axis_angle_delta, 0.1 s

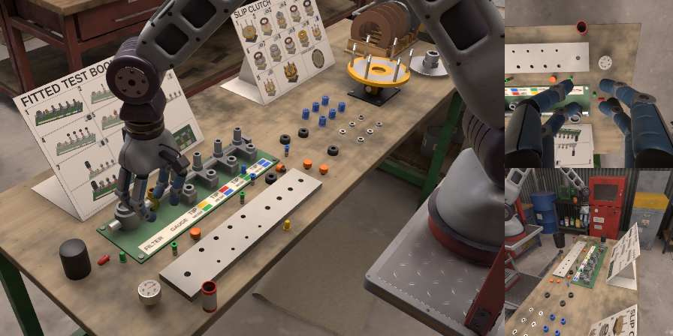R 681 336 1009, 0 0 -100, 0 100 0, 35, tips 18 -28 147, 18 22 147, -18 22 147, -18 -22 147. Base. Camera 162 734 1576, 48 -63 -61, -78 -63 3

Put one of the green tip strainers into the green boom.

position: 0.7 -0.9 -1.9; rotation: -0.31 -0.94 -0.12 0.1; gripper: 2.7; thumb: 0.0 0.5 -0.2; index: 0.0 -0.9 -0.3; middle: 0.0 -0.9 -0.3; ring: 0.0 0.9 -0.3
base: 0.0 0.0 0.0
